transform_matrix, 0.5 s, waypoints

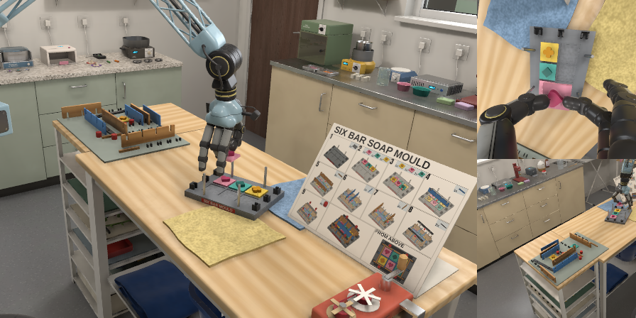R 598 -508 149, 12 -2 -99, -99 -7 -12, 21, tips 0 -24 158, 30 94 176, 0 20 160, -30 94 176. Camera -442 -1201 681, 77 49 -40, 55 -83 5
matrix: 0.068 -0.990 0.123 0.598 -0.997 -0.070 -0.016 -0.508 0.025 -0.122 -0.992 0.149; gripper: 0.021; thumb: 0.000 -0.024 0.158; index: 0.030 0.094 0.176; middle: 0.000 0.020 0.160; ring: -0.030 0.094 0.176

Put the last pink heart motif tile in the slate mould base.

matrix: 0.030 -0.992 0.123 0.586 -0.999 -0.034 -0.029 -0.530 0.033 -0.122 -0.992 0.135; gripper: 0.006; thumb: 0.000 -0.015 0.153; middle: 0.000 0.009 0.156; ring: -0.030 0.095 0.176
